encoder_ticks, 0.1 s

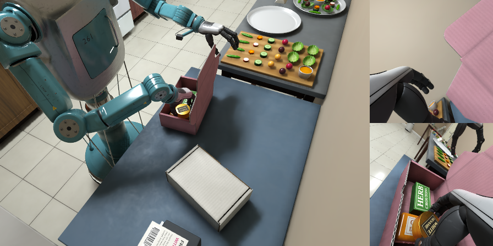R joints 41 21 -46 96 48 -69 -14, 483 -46 54, 0 0 -100, 50 87 0, 51, tips 16 13 124, 21 78 125, 4 79 125. L joints 25 38 -31 116 -3 -45 49, 579 198 183, 62 -14 -77, -77 9 -64, 70, tips 15 -4 125, 21 -90 126, 4 -89 126. Torso joints 325. Base. Camera 763 -639 790, -26 57 -78, 93 36 -5
2518,2290,1527,3135,2600,1262,1889,51,16,13,124,21,78,125,4,79,125,2338,2480,1698,3368,2016,1541,2605,70,15,-4,125,21,-90,126,4,-89,126,325,0,0,2048

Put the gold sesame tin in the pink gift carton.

2515,2290,1526,3133,2598,1266,1886,36,17,26,123,21,69,124,4,74,125,2338,2480,1698,3368,2016,1541,2605,70,15,-3,125,21,-90,126,4,-90,126,325,0,0,2048
